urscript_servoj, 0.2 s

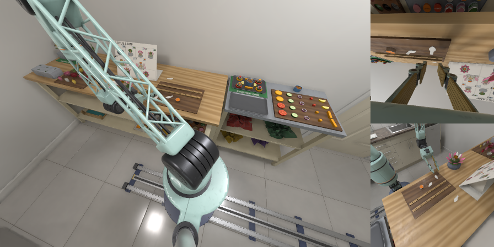R joints 22 54 131 -106 67 7, 498 -513 86, -13 -90 -41, 99 -16 2, 40. Torso joints 166. Base. Camera 2 141 745, 18 -55 -81, -95 -31 0
servoj([0.3843, 0.9472, 2.2881, -1.8461, 1.1726, 0.1194])
rq_move(197)
set_torso([0.166])
set_base([0.000, 0.000, 0.0000])

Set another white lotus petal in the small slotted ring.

servoj([0.3975, 0.9734, 2.2797, -1.8500, 1.1510, 0.1062])
set_base([0.000, 0.000, 0.0002])
